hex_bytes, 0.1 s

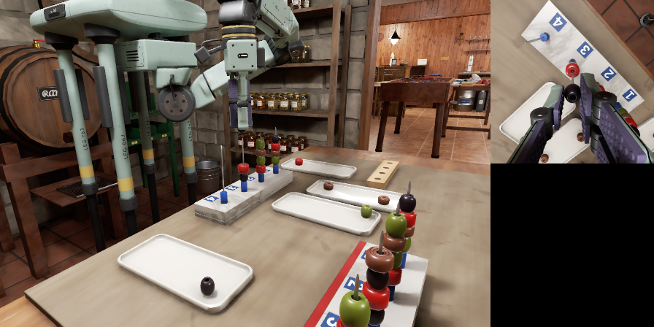R -10 95 619, 0 100 0, -16 0 99, 16. Base. Camera 291, -1 29 96, 100 3 0

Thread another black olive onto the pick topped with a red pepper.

800802819800800800E2A800800800
